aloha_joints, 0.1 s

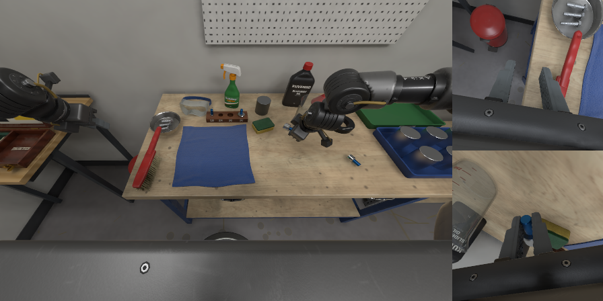R joints 101 42 -110 122 -71 -32 116, 557 -283 997, 54 -4 -84, -65 62 -44, 13. L joints 128 70 -115 130 -76 -7 -32, 480 420 1103, 48 0 -88, -1 -100 0, 34. Torso joints 774. Base. Head 0 54. Camera 123 0 1460, 58 0 -81, 0 -100 0
[2.234, 1.218, -2.001, 2.269, -1.322, -0.129, -0.556, 0.31, 1.768, 0.738, -1.913, 2.129, -1.239, -0.551, 2.030, 0.12, 0.774, 0.000, 0.000, 0.000, -0.001, 0.951]

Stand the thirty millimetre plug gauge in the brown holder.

[2.232, 1.219, -2.002, 2.268, -1.319, -0.130, -0.559, 0.31, 1.812, 0.584, -1.977, 2.089, -1.224, -0.590, 1.760, 0.00, 0.775, 0.000, 0.000, 0.000, 0.002, 0.951]
